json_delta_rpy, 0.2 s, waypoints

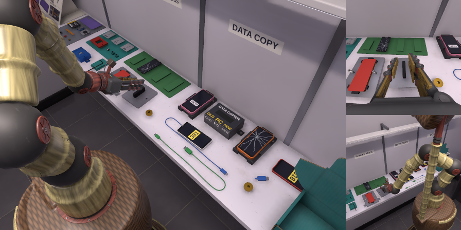R 457 284 984, 82 3 -57, 4 -100 0, 32. Camera 9 -447 1723, 43 49 -75, 71 -70 -5

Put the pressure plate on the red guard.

{"arm": {"position": {"x": -1.2, "y": -0.1, "z": -9.6}, "grip": 0.22}}
